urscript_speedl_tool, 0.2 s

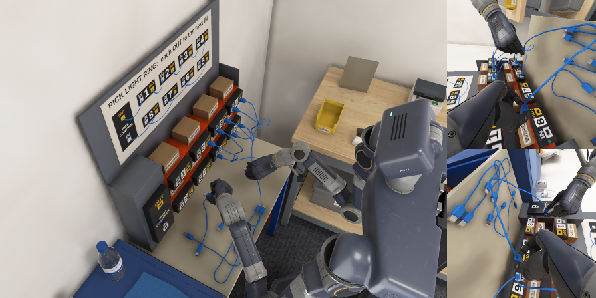R 121 1131 856, -48 71 51, -73 0 -68, 2, tips 15 35 124, 16 60 125, 7 45 63, -10 43 56, -22 42 51. L -34 1081 703, -63 71 31, -45 0 -89, 2, tips 15 -35 124, 15 -61 125, 6 -45 62, -10 -43 56, -22 -41 51. Base. Camera 1280, 1 76 65, 100 -1 0

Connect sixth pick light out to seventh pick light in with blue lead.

speedl(in_tool([0.019, -0.126, 0.025, -0.40, 0.01, -0.41]), a=5) # right
rq_move(255) # right
set_thumb([0.000, 0.000, 0.000]) # right
set_index([0.000, 0.000, 0.000]) # right
set_middle([0.000, 0.000, 0.000]) # right
set_ring([0.000, 0.000, 0.000]) # right
set_little([0.000, 0.000, 0.000]) # right
speedl(in_tool([0.034, -0.154, 0.034, 0.02, 0.00, 0.02]), a=5) # left
rq_move(254) # left
set_thumb([0.000, 0.000, 0.000]) # left
set_index([0.000, 0.000, 0.000]) # left
set_middle([0.000, 0.000, 0.000]) # left
set_ring([0.000, 0.000, 0.000]) # left
set_little([0.000, 0.000, 0.000]) # left
set_base([0.000, 0.000, 0.00])
